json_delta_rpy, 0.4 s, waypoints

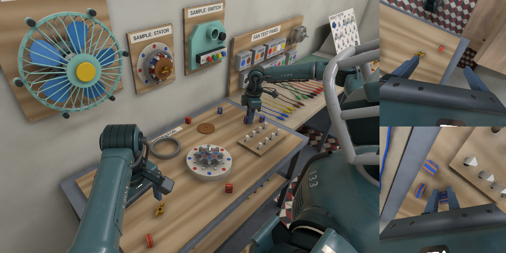R 523 -317 33, 0 0 -100, -75 66 0, 21. L 369 330 158, -1 0 -100, -14 99 0, 110. Base. Camera 39 463 642, 60 -54 -59, -67 -74 -1

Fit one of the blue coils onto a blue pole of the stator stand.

{"right": {"position": {"x": 0.0, "y": 6.1, "z": 30.1}, "rotation": {"roll": 0.0, "pitch": 0.0, "yaw": 2.0}, "grip": 0.00}, "left": {"position": {"x": 0.0, "y": -0.1, "z": 0.3}}, "base": {"forward": -0.3, "left": 0.1, "turn_left": 0.0}}
